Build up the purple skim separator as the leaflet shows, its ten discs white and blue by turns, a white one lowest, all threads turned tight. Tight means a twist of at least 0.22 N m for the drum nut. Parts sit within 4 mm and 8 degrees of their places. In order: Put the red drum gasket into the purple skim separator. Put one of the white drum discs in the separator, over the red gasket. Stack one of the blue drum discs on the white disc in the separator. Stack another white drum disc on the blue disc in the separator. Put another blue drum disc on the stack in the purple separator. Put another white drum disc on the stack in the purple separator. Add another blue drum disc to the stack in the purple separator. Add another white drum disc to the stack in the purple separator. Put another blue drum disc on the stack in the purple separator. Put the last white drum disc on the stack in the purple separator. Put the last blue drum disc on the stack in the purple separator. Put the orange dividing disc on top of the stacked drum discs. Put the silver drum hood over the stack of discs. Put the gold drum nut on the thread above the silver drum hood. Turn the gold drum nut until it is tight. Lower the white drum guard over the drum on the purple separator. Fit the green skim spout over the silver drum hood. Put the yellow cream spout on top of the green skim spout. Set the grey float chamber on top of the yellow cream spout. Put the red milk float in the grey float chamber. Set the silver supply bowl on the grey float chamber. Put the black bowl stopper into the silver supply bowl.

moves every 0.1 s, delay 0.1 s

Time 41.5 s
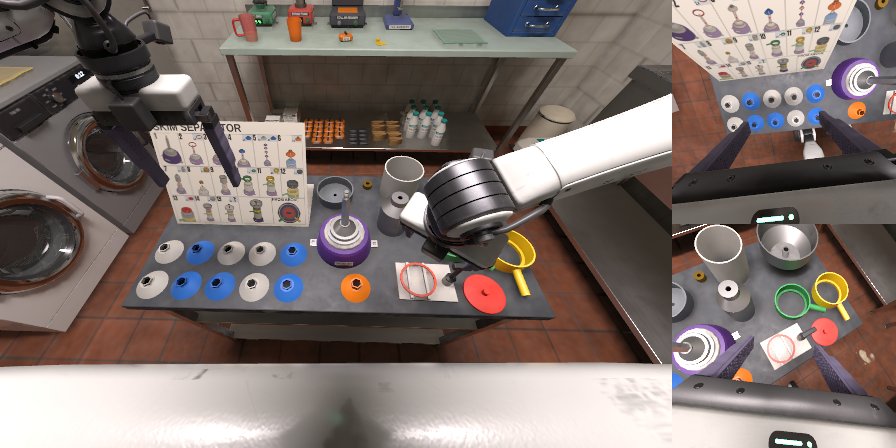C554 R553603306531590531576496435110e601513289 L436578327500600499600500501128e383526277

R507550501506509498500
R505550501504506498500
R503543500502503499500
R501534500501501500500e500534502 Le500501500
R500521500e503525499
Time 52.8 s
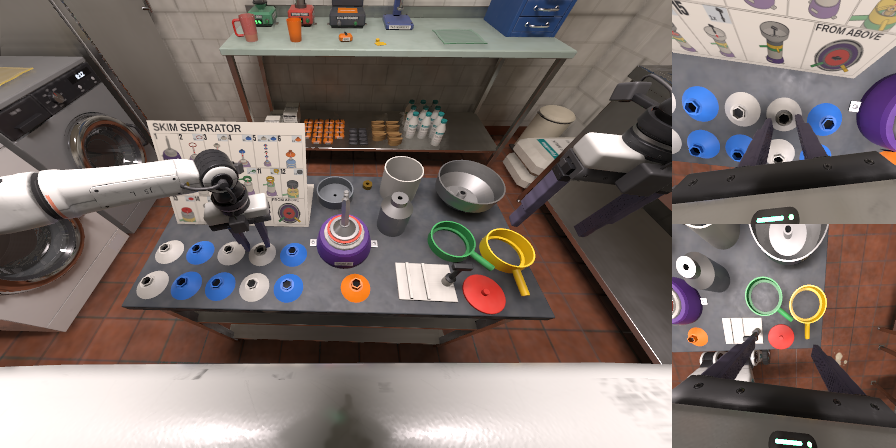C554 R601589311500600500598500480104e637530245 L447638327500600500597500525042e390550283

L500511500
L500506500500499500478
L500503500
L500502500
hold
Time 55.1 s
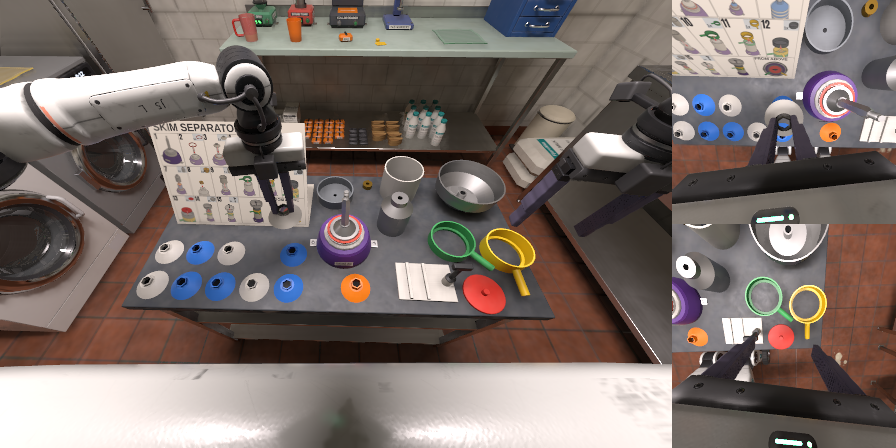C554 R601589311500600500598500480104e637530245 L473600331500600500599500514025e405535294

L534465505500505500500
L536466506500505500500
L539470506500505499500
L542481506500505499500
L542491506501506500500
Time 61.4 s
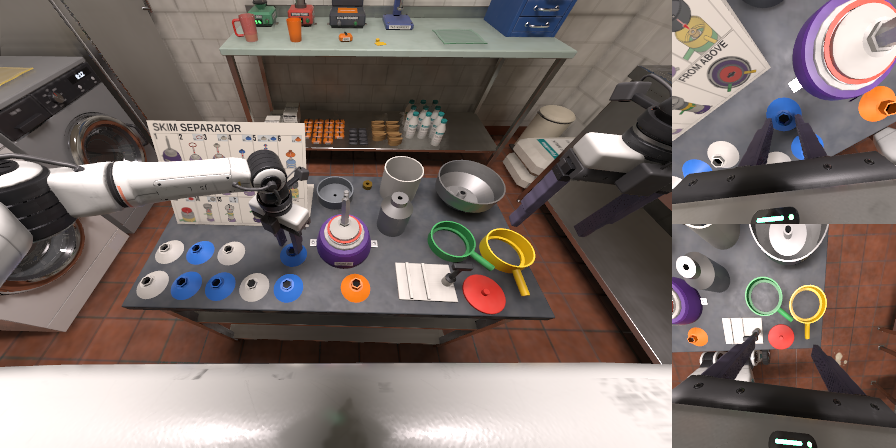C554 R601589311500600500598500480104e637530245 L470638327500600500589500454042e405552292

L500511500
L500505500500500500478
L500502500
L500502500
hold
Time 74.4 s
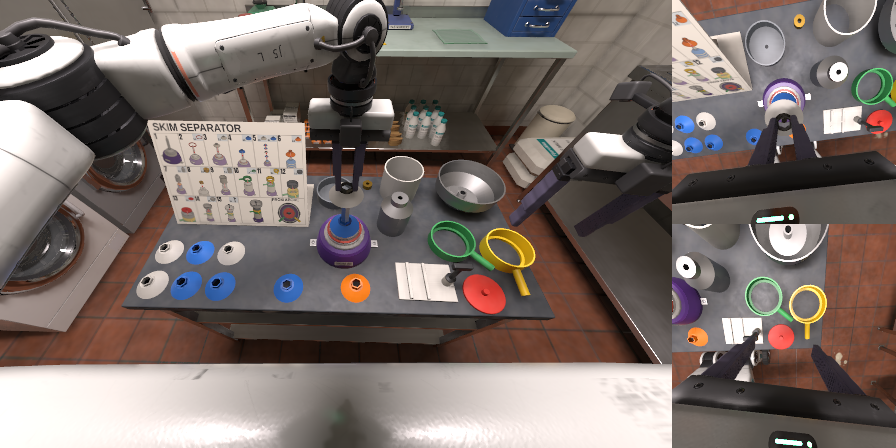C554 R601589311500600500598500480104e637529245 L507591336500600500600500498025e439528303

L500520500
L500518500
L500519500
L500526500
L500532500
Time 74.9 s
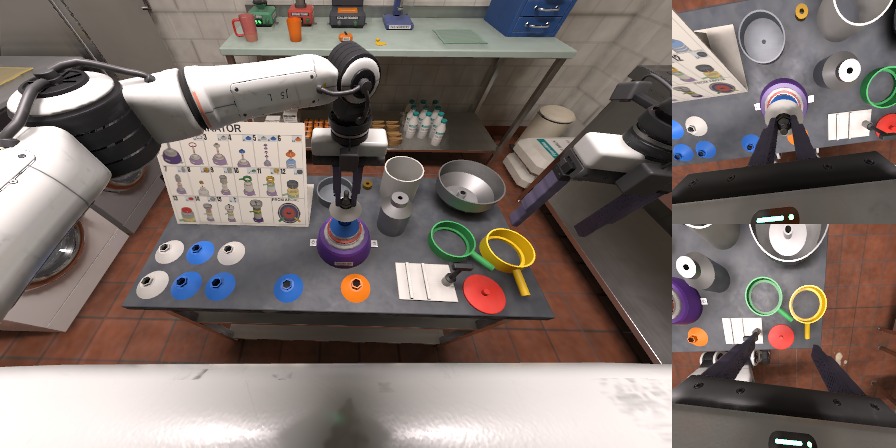C554 R601589311500600500598500480104e637529245 L507603336500600500600500498025e439535303

L500531500
L500524500
L500515500
L500507500500500500511
L500503500
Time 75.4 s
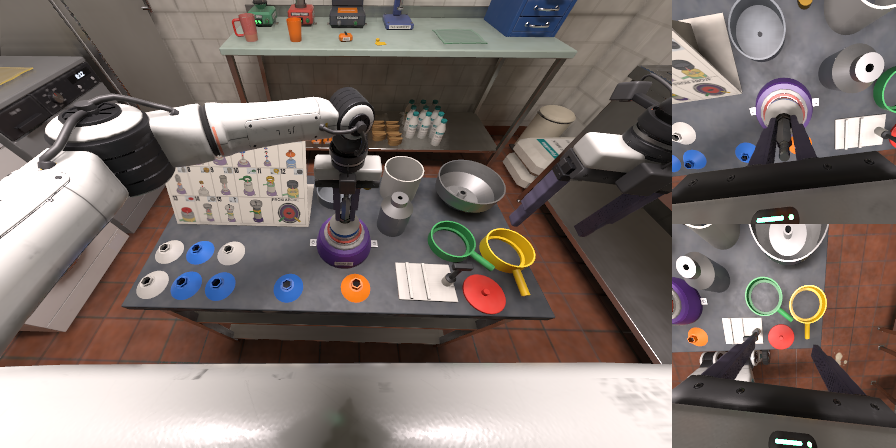C554 R601589311500600500598500480104e637529245 L507617336500600500600500498025e439542303

hold
L500501500
hold
hold
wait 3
L500493500
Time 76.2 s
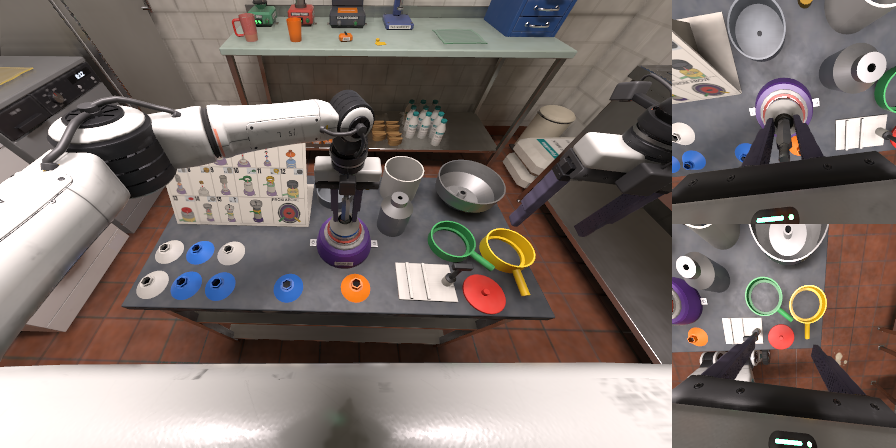C554 R601589311500600500598500480104e637529245 L507617336500600500600500498036e440542303

L500485500
L500471500
L500458500
L499451499
L497450498
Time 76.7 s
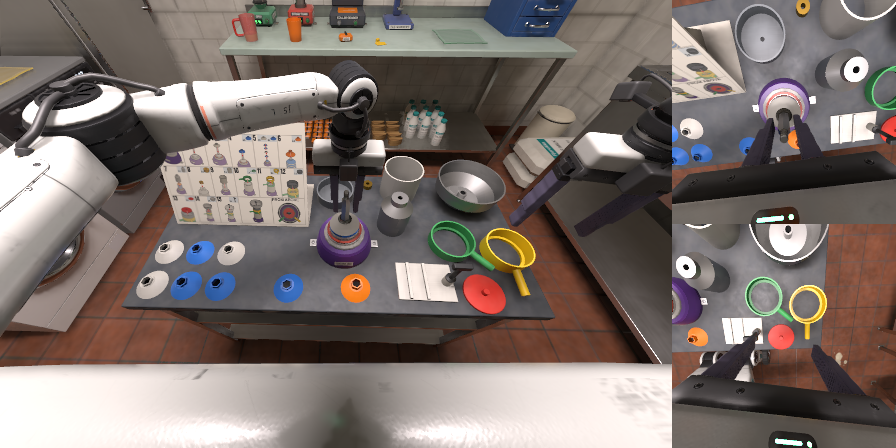C554 R601589311500600500598500480104e637529245 L507607336500600500600500498036e439536303

L490453491500499500500
L482460483500498500507
L474474476500498500500
L470490473499497500500
L470511474499497501500
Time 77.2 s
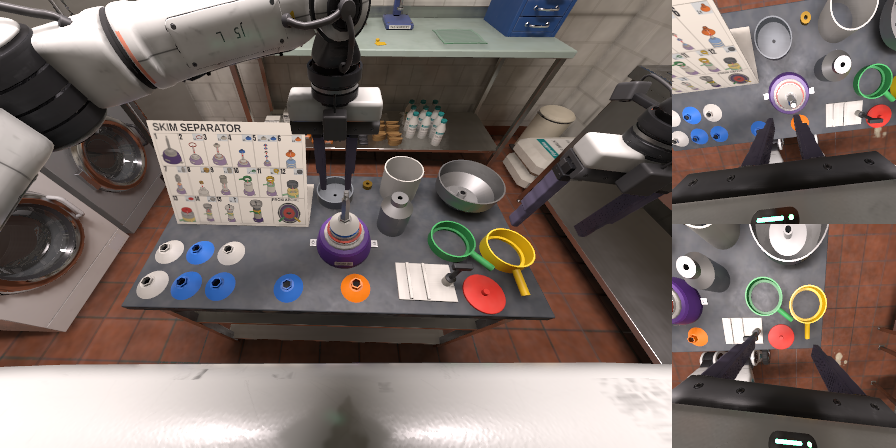C554 R601589311500600500598500480104e637529245 L499582329500600501600500500042e429525302

L472529475499497501500
L474539476499497500500
L476541477499497500500
L476541478499497500500
L476541478499497500500e475517488
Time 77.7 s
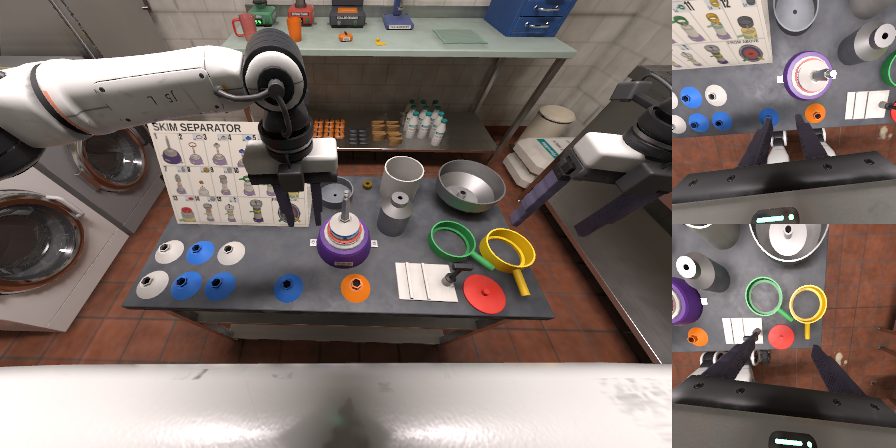C554 R601589311500600500598500480104e637529245 L484596315500600500600500506043e411533297

L476541479
L478541480500498500500
L481544483500498500500
L486546487500498500500
L492541492
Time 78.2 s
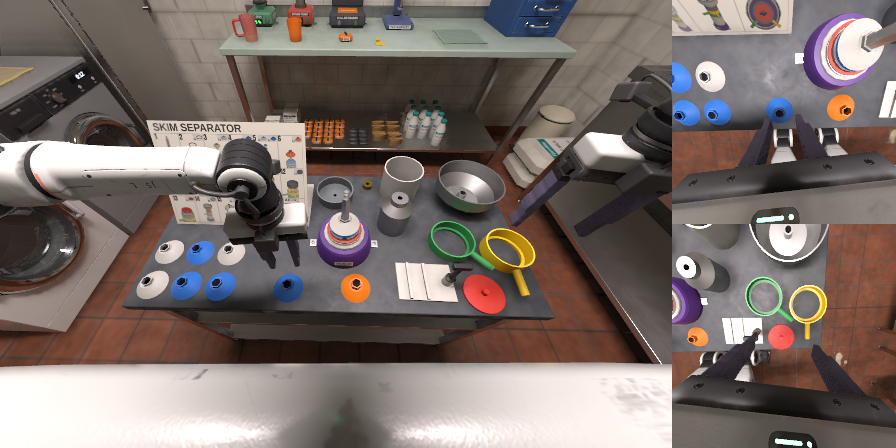C554 R601589311500600500598500480104e637529245 L472620304500600500599500510043e398544290

L496533496
L499521499
L500511500
L500504501
hold
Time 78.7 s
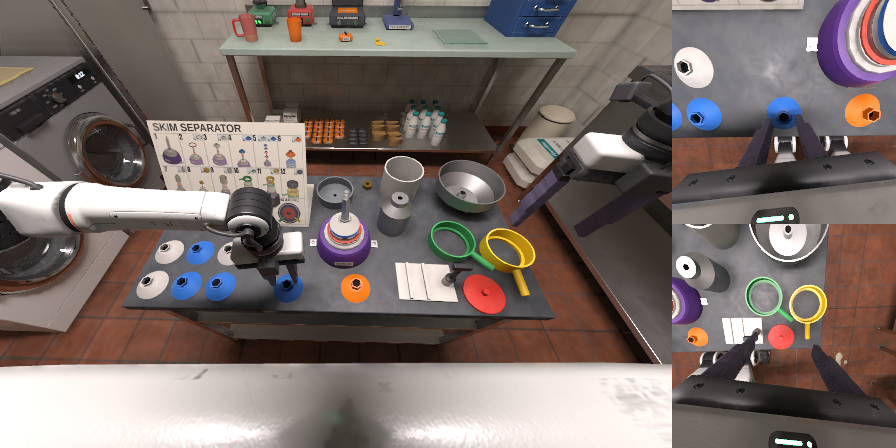C554 R601589311500600500598500480104e637529245 L469636302500600500599500511043e397551288

hold
hold
L500505500
L500510500
L500514499
L500514500500499500500
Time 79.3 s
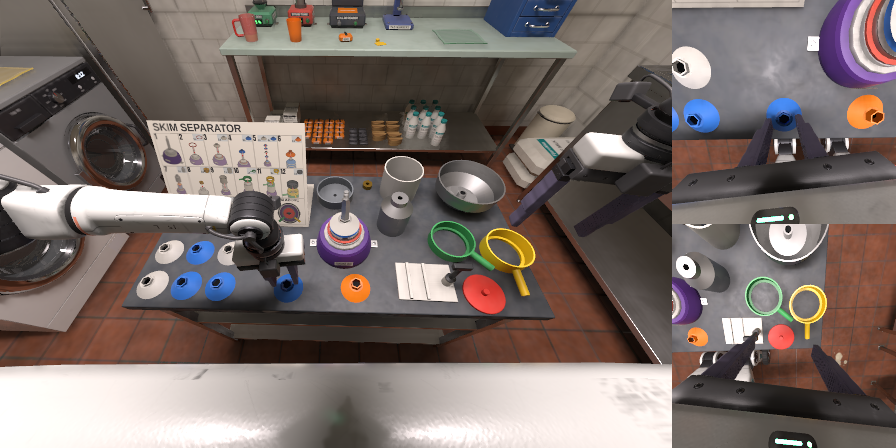C554 R601589311500600500598500480104e637529245 L469638302500600500599500511043e398553288

L500510501
L500506500500500500477
L500503500
L500502500
hold
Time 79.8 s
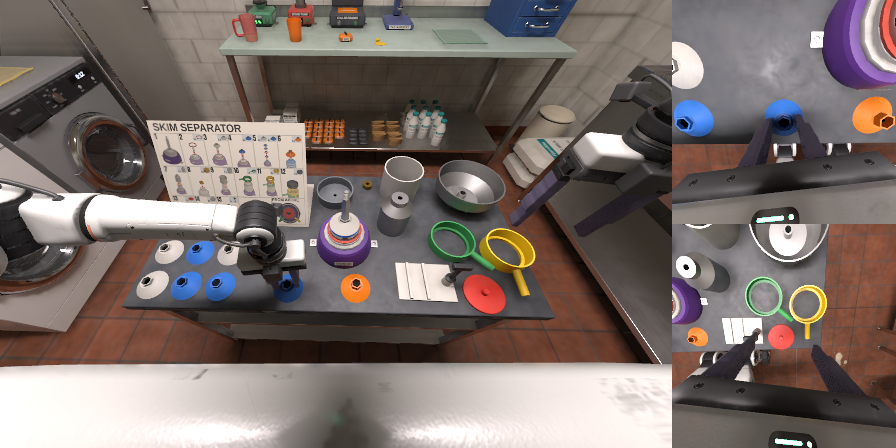C554 R601589311500600500598500480104e637529245 L469643302500600500599500512043e398555287

hold
hold
hold
hold
hold
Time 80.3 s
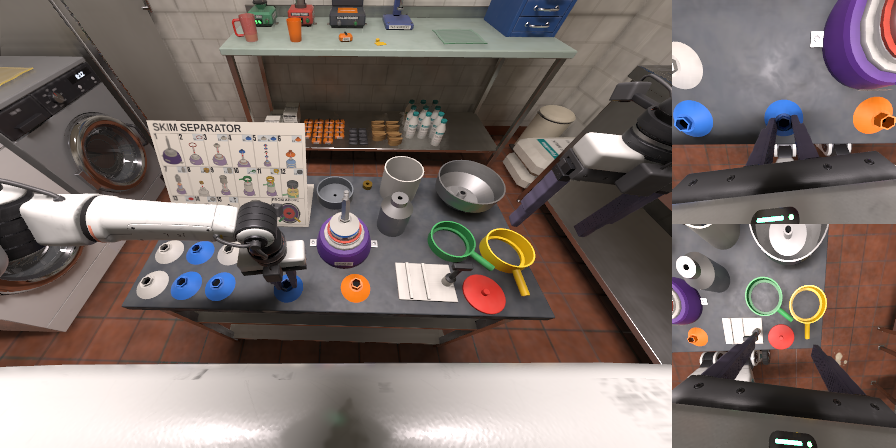C554 R601589311500600500598500480104e637529245 L469643302500600500599500512024e398555287

hold
L500493500
L500484500500500500494
L500470501
L502458501
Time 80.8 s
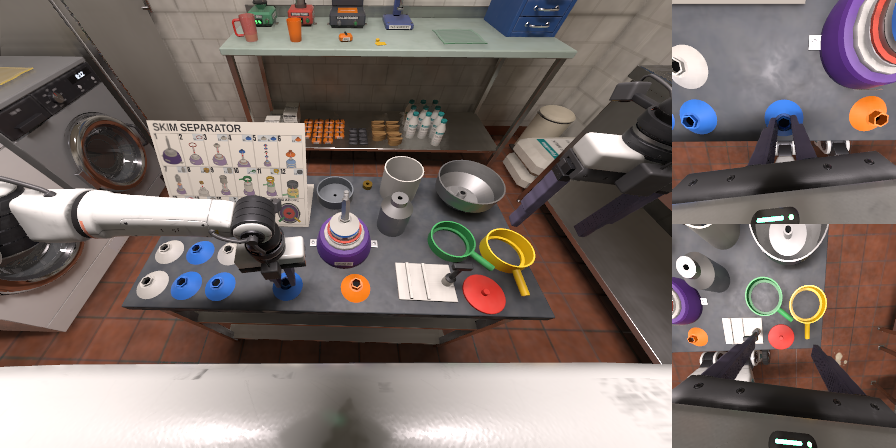C554 R601589311500600500598500480104e637529245 L469638302500600500599500512025e398554287

L505451504
L508449507e505472508
L513450511499502501500
L517453515
L521456518500502500500
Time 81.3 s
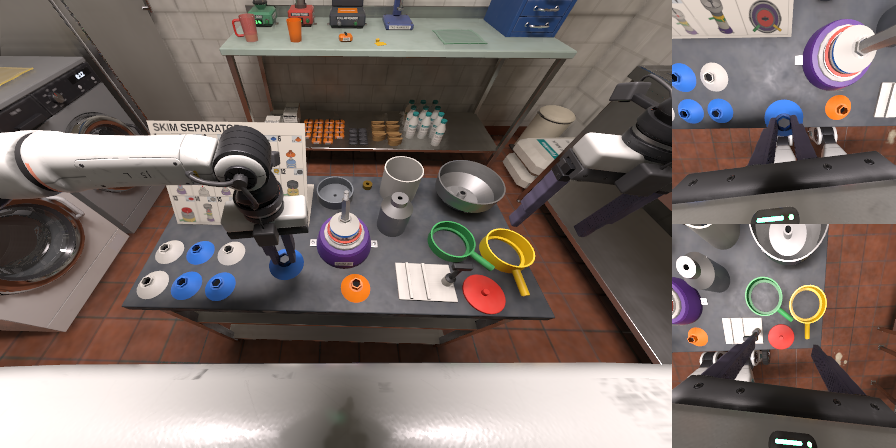C554 R601589311500600500598500480104e637529245 L473614305500600500599500511025e399540291

L524458521500503499500
L527462525500503500500
L529465527500503500500
L530466527501504500500
L531468528501504500500
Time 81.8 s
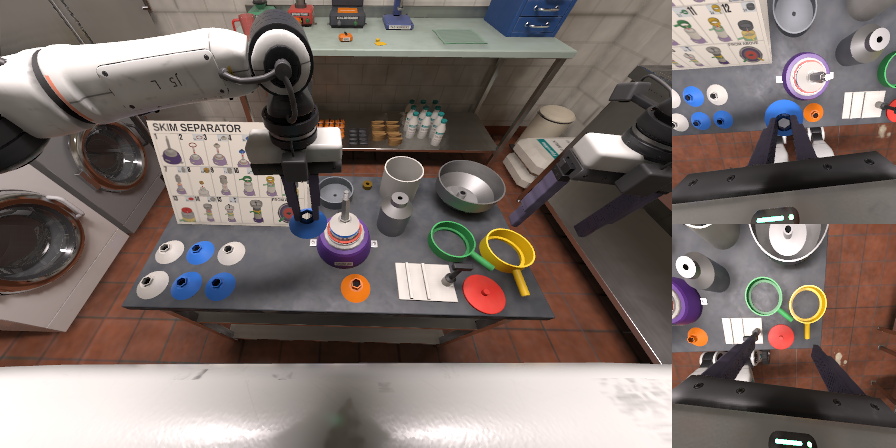C554 R601590311500600500598500480104e637529245 L488589319500600499600500505025e415529298

L534477531501503500500
L535487532501503499500
L529499526501503499500
L520508519501502500500
L510510511501501500500
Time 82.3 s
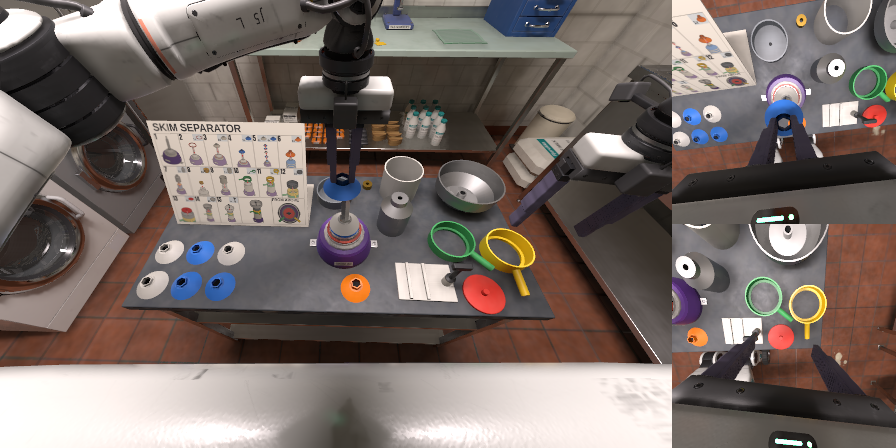C554 R601590311500600500598500480104e637529245 L504580333500600499600500499025e437524302

L503508504
L500505500
L499502500
hold
hold
L500507500
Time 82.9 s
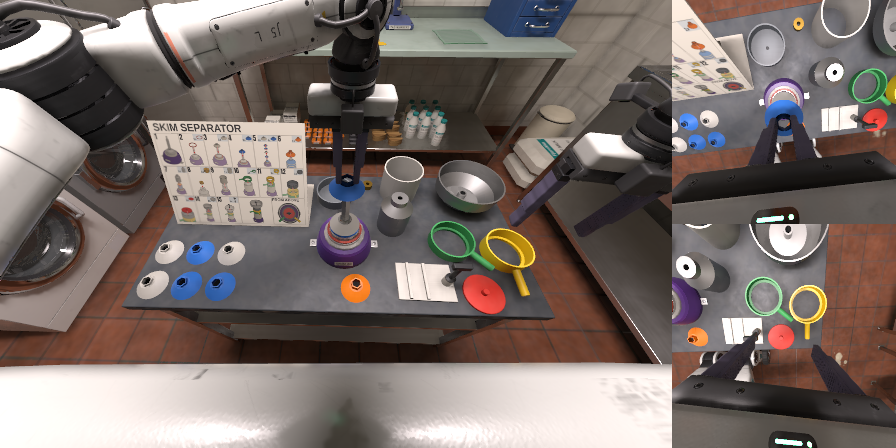C554 R601590311500600500598500480104e637529245 L507584336500600500600500498025e440526303

L500515500
L500525500
L499532500
L500529500
L500522500
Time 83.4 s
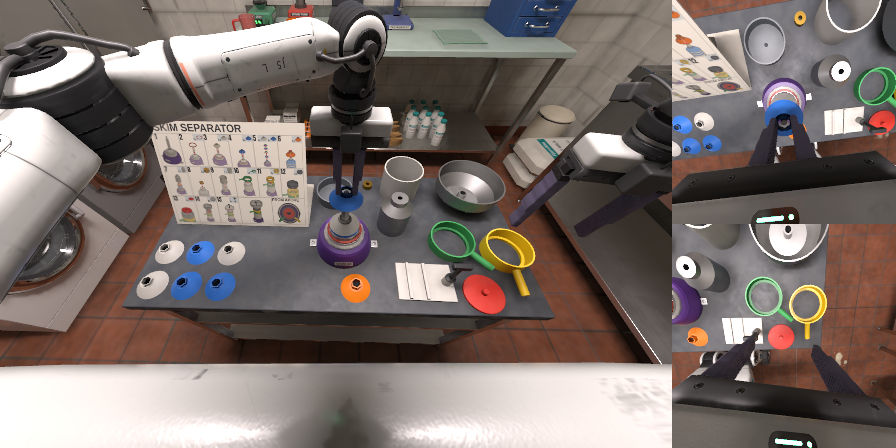C554 R601590311500600500598500480104e637529245 L507594336500600499600500498025e440531303

L500523500
L500528500
L500531500
L500529500
L500520500
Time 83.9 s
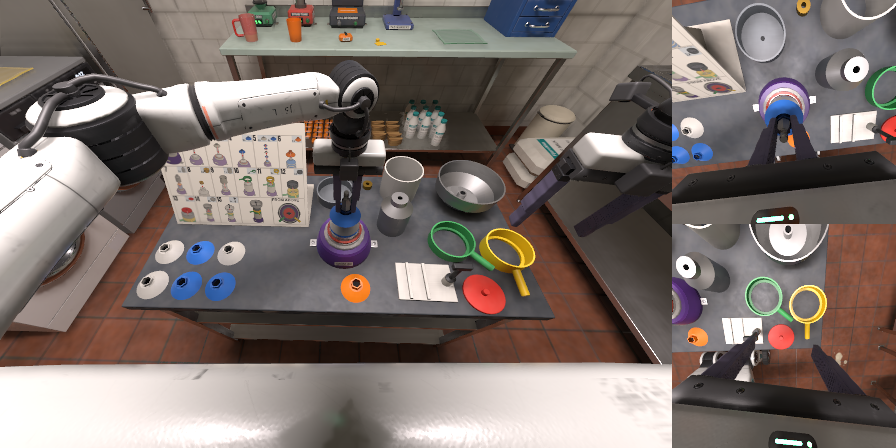C554 R601590311500600500598500480104e637529245 L507609336500600499600500498025e440538303

L500510500501500500511
L500504500
hold
hold
L500500500
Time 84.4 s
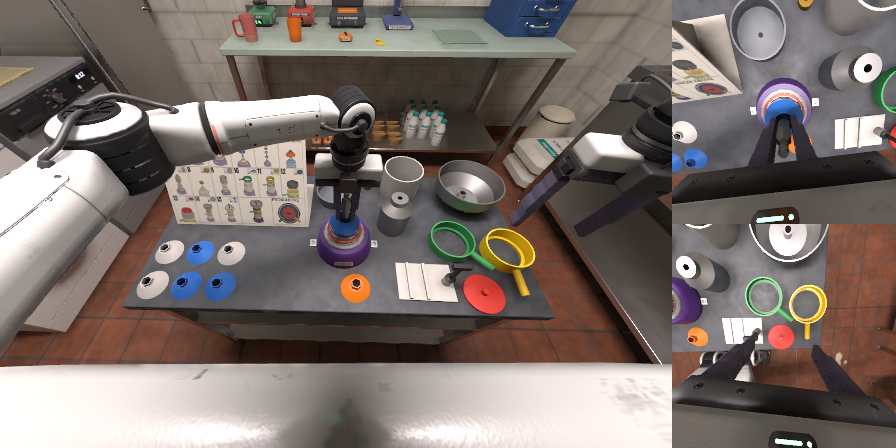C554 R601590311500600500598500480104e637529245 L507615336500600500600500498030e440541303

hold
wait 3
L500494500
L500485500
L500471500
L499459500
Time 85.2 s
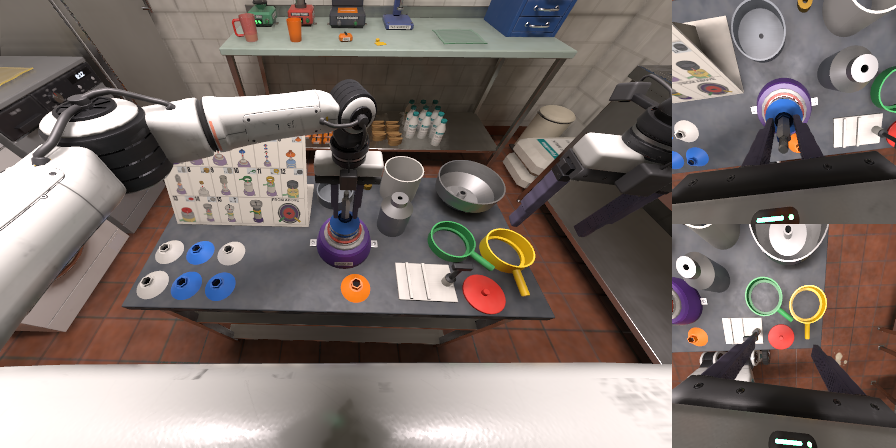C554 R601590311500600500598500480104e637529245 L507613336500600500600500498036e439540303

L497452500
L493451499
L482455498
L470462497499500500507
L459473496
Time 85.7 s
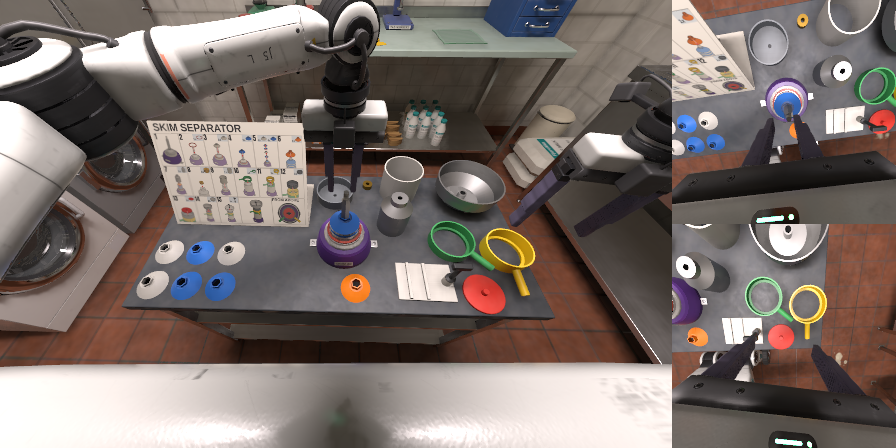C554 R601590311500600500598500480104e637529245 L504590336500600501600500498036e435527303

L452484496
L450498495
L451509495
L453519496
L456527496e464511484
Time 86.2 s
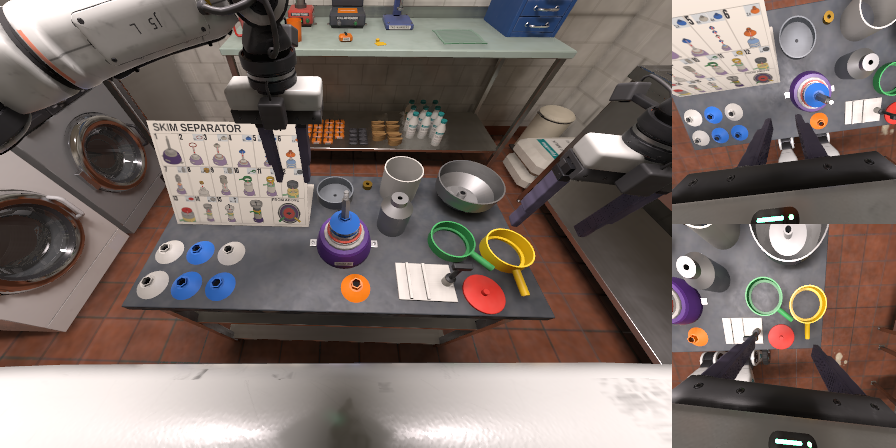C554 R601590311500600500598500480104e637529245 L477581333500600500600500498043e412526297

L459531496
L459532496
L459532496
L459532496
L460532496
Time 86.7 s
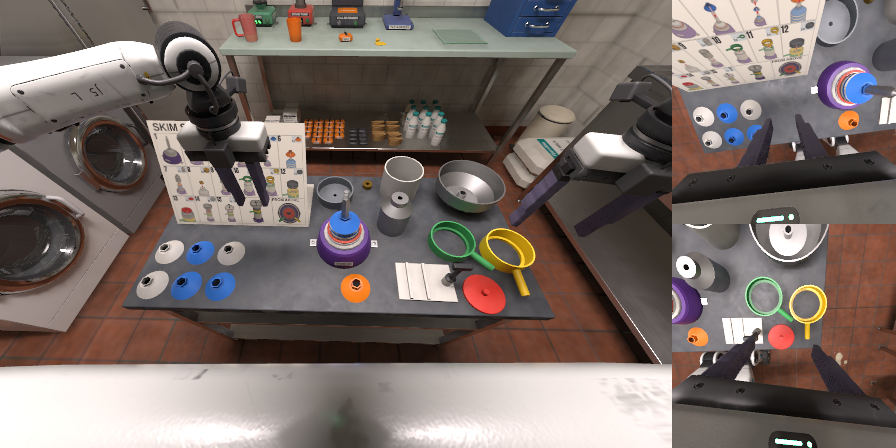C554 R601589311500600500598500480104e637529245 L454598331500600500600500498043e393534286

L460532496
L460532497500501500500
L461534497
L468539497
L476542498
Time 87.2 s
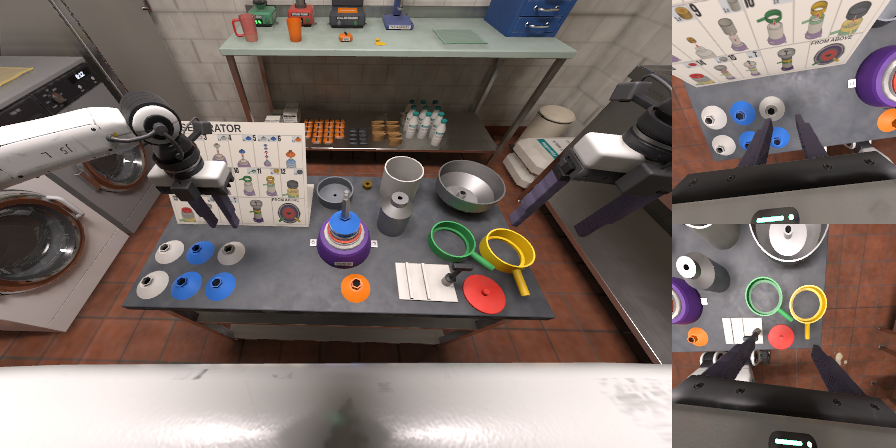C554 R601589311500600500598500480104e637529245 L433614329501600500600499497043e380541274

L485539499
L493533499
L498521500
L500510500e502499503
L500504500e501498502
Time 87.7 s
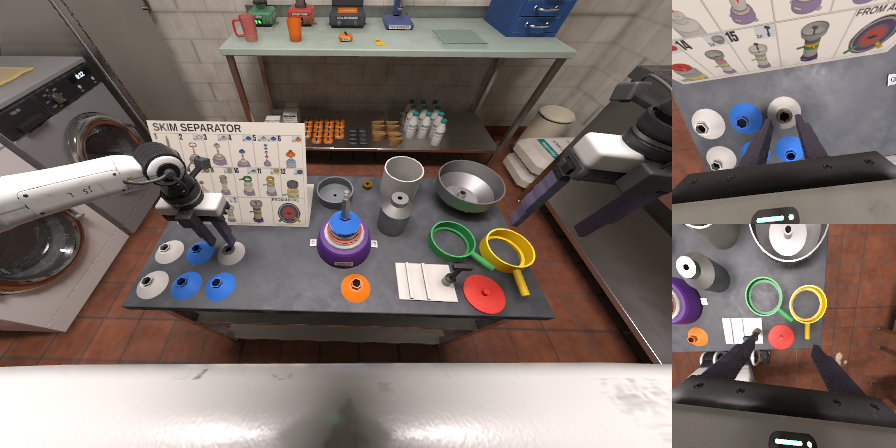C554 R601589311500600500598500480104e637529245 L424635328501600500600499497043e379548271

hold
hold
hold
L501504500
L501510500
L500514500
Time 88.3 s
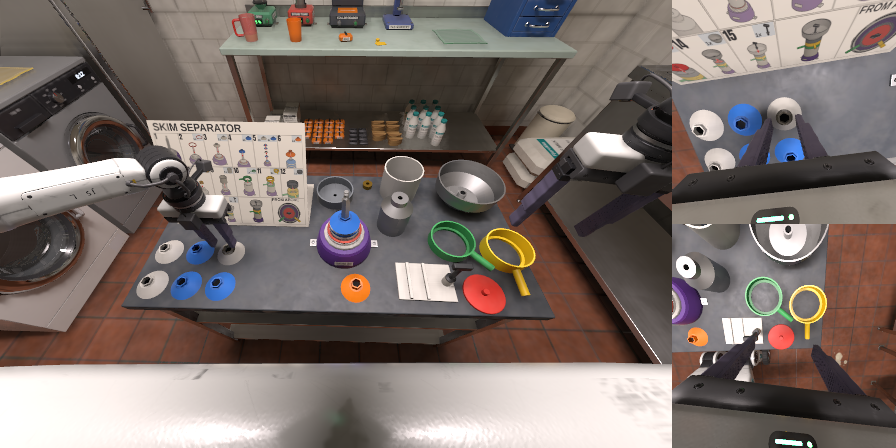C554 R601589311500600500598500480104e637529245 L424637328500600500600500497043e379547271

L500514500
L500510500
L500506500500500500477
L500503500
L500502500
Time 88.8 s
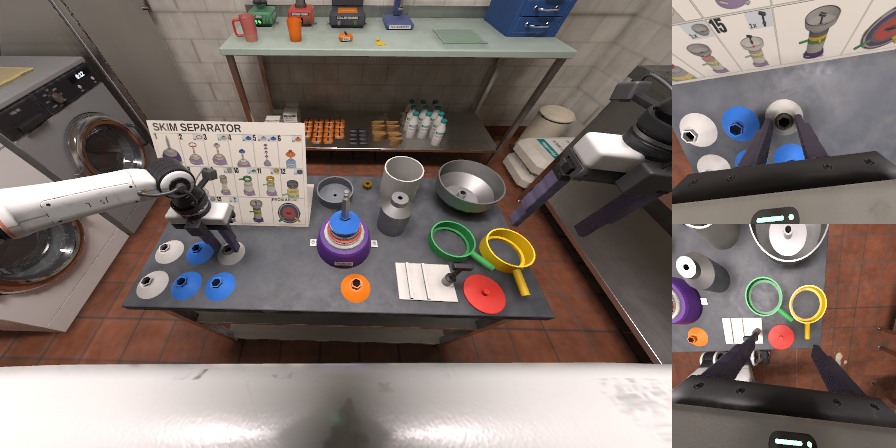C554 R601589311500600500598500480104e637529245 L424643328500600500600500497043e381550272

hold
hold
hold
hold
L500500500500501500494
hold
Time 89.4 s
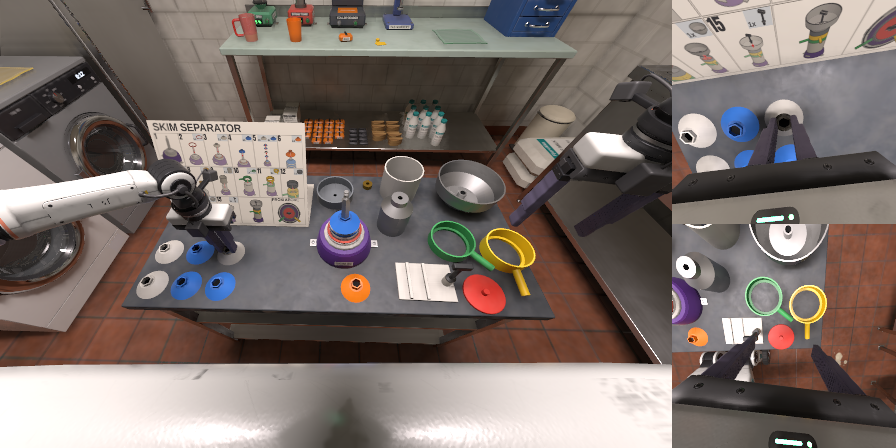C554 R601589311500600500598500480104e637529245 L424643328500600500600500497025e381550272

hold
L500493500
L501485500
L504472501
L509460501
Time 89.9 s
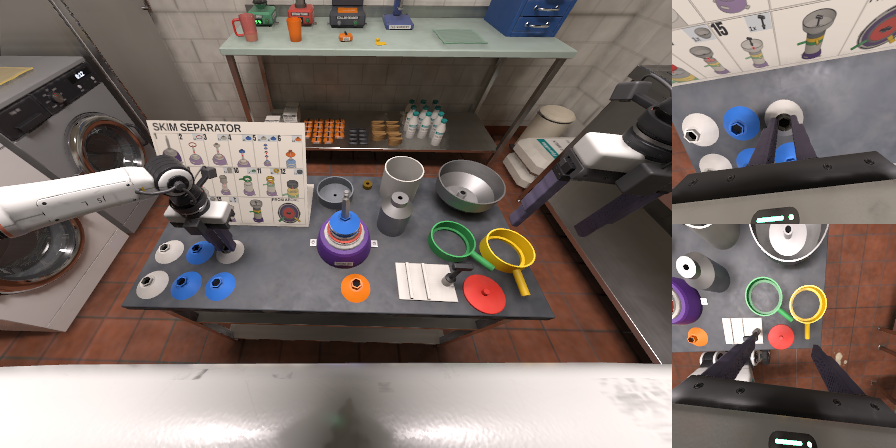C554 R601589311500600500598500480104e637529245 L424640328500600500600500496025e380549272

L518456501
L527458502
L535463503
L539467504500499500500
L541469504e521487523
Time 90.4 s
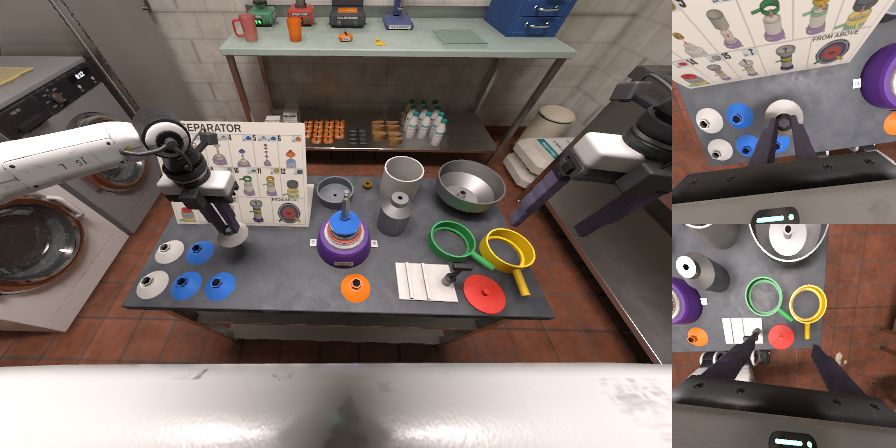C554 R601589311500600500598500480104e637529245 L436618329500600500600500496025e383542276

L542469504
L542469504
L542469504
L542469504
L542469504
